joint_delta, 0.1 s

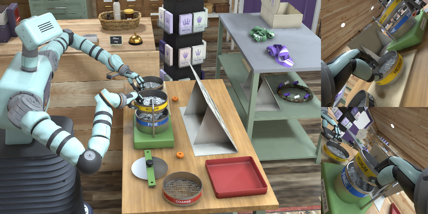R joints 62 47 -44 129 49 -74 70, 494 -16 961, 39 30 -87, 69 53 50, 0, tips 13 32 103, 18 44 104, 3 44 105. L joints 25 93 -35 110 -7 12 81, 505 326 866, 40 -31 -86, -68 53 -51, 22, tips 13 -22 104, 18 -57 105, 3 -56 105. Torso joints 168. Base. Camera 487 -1530 1847, 6 86 -51, 100 -7 -1

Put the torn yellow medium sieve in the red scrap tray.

R519504510503527485506500t502514495i499493497m501494497 Lt500500500i500500500m500499500 B500500500
